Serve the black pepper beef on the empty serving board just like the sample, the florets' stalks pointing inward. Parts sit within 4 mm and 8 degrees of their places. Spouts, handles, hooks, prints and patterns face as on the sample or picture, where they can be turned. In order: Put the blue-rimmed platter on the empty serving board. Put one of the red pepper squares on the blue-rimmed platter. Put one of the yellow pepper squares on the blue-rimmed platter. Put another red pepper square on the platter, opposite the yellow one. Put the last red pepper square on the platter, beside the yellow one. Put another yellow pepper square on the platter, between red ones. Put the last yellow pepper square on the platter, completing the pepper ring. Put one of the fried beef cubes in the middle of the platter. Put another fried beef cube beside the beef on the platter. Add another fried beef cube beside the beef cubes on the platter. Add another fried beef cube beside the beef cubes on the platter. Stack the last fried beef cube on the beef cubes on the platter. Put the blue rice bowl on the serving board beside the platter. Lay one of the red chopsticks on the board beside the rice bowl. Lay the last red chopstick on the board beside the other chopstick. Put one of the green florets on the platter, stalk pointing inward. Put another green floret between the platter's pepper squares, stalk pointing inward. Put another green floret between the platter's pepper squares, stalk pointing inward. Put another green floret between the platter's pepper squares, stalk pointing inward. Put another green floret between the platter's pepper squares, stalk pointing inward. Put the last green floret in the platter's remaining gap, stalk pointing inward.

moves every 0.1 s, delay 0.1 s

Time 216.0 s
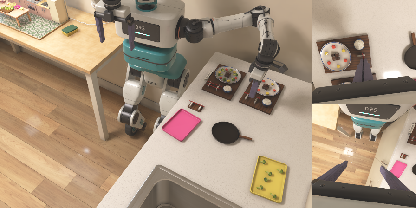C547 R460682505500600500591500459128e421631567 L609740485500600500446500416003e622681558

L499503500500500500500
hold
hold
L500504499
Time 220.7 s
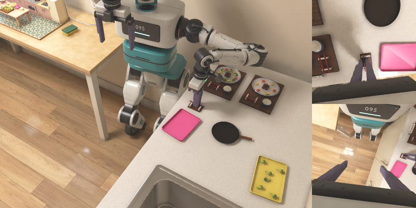C547 R460682505500600500591500459128e421631567 L546746479500600500447500415013e611702511

hold
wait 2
L500500500500500500497
hold
L500499500500500500497
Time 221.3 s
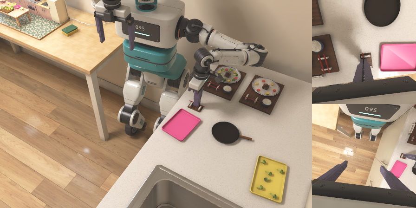C547 R460682505500600500591500459128e421631567 L546746479500600500447500415003e611702511

L502495500
L505491501
L516489502500500500507
L528489504
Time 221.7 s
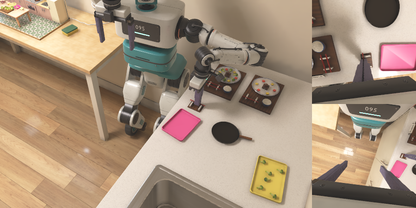C547 R459682505500600500591500459128e421631567 L548744479500600500447500415002e612699514

L539490506
L545490508e519470550
L548491508500501500500e514474551
L549493508
